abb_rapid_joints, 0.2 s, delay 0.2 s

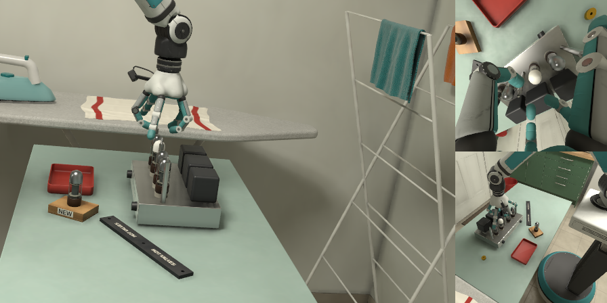R joints -32 39 95 0 47 27, 548 301 179, 0 -1 -100, 100 9 0, 47, tips 0 -31 133, 113 -36 129, 18 26 133, -18 25 133, -113 -37 129. Torso joints 765. Camera 481 -1260 603, 15 95 -28, 98 -11 14
MoveAbsJ [-31.6,39.0,94.6,-0.2,46.6,26.8], vmax, fine, tool0;
g_MoveTo 46.6;
Set_thumb [0.0,-31.3,132.9];
Set_index [112.9,-36.3,129.2];
Set_middle [18.5,25.5,132.8];
Set_ring [-18.3,25.1,132.6];
Set_little [-113.0,-36.7,128.8];
Set_torso [765.1];

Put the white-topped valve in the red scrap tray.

MoveAbsJ [-32.3,39.7,93.6,0.1,46.7,27.2], vmax, fine, tool0;
g_MoveTo 47.0;
Set_thumb [0.0,-31.9,133.3];
Set_index [113.0,-36.2,129.4];
Set_middle [18.5,25.6,132.7];
Set_ring [-18.4,25.1,132.5];
Set_little [-113.1,-36.7,128.7];
